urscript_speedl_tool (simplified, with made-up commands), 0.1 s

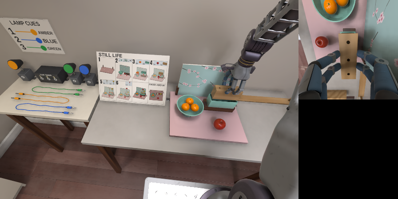R 412 513 505, 0 100 -1, 9 1 100, 38, tips 19 -26 147, 18 28 147, -18 27 146, -18 -27 146. Base. Camera 703, 0 77 64, 100 0 0

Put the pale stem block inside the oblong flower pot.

speedl(in_tool([0.000, 0.000, 0.014, 0.00, 0.00, 0.00]), a=5)
rq_move(209)
set_thumb([0.000, 0.000, 0.000])
set_index([0.000, 0.000, 0.000])
set_middle([0.000, 0.000, 0.000])
set_ring([0.000, 0.000, 0.000])
set_base([0.000, 0.000, 0.00])
